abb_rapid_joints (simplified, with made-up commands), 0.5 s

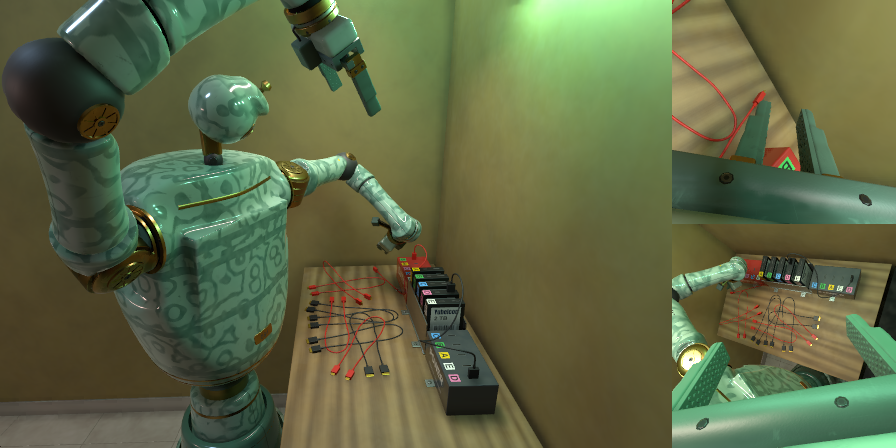R joints 149 23 -86 80 -65 94 -8, 366 21 691, 11 62 -78, 80 -52 -29, 110. L joints 73 93 -102 105 103 -130 59, 182 646 161, -58 57 -58, 31 81 49, 26. Torso joints 334. Base. Camera 645 -542 700, -46 82 -34, 88 48 -2
T_ROB_R: MoveAbsJ [149.1,22.6,-86.3,80.1,-65.3,94.3,-7.7], v10, fine, tool0;
T_ROB_R: g_MoveTo 110.0;
T_ROB_L: MoveAbsJ [72.6,93.2,-102.2,104.6,102.8,-130.3,59.3], v10, fine, tool0;
T_ROB_L: g_MoveTo 25.8;
Set_torso [334.0];
Set_base [0.0,0.0,0.0];

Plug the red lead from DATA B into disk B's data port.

T_ROB_R: MoveAbsJ [149.3,22.5,-86.5,79.8,-65.1,94.4,-7.9], v10, fine, tool0;
T_ROB_L: MoveAbsJ [77.8,93.8,-114.5,103.8,87.4,-117.0,32.5], v100, fine, tool0;
Set_torso [332.8];
